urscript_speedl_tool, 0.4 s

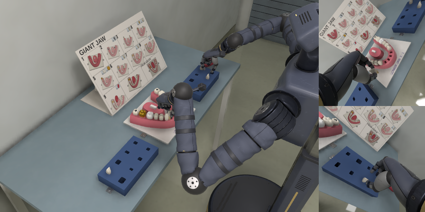R 263 913 1282, -1 100 0, -86 -1 52, 15, tips 15 26 124, 15 68 125, 6 43 74, -10 40 66, -21 39 60. L 50 872 908, 0 100 0, 47 0 -88, 5, tips 15 -32 124, 16 -59 125, 7 -45 63, -10 -43 56, -22 -42 51. Base. Camera 1020, 0 68 74, 100 -1 0

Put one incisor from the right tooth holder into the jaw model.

speedl(in_tool([-0.010, -0.004, 0.011, 0.00, 0.00, 0.03]), a=5) # right
rq_move(214) # right
set_thumb([0.000, 0.000, 0.000]) # right
set_index([0.000, 0.000, 0.000]) # right
set_middle([0.000, 0.000, 0.000]) # right
set_ring([0.000, 0.000, 0.000]) # right
set_little([0.000, 0.000, 0.000]) # right
speedl(in_tool([0.082, -0.104, 0.078, 0.00, 0.00, 0.24]), a=5) # left
rq_move(255) # left
set_thumb([0.000, 0.000, 0.000]) # left
set_index([0.000, 0.000, 0.000]) # left
set_middle([0.000, 0.000, 0.000]) # left
set_ring([0.000, 0.000, 0.000]) # left
set_little([0.000, 0.000, 0.000]) # left
set_base([0.000, 0.000, 0.000])
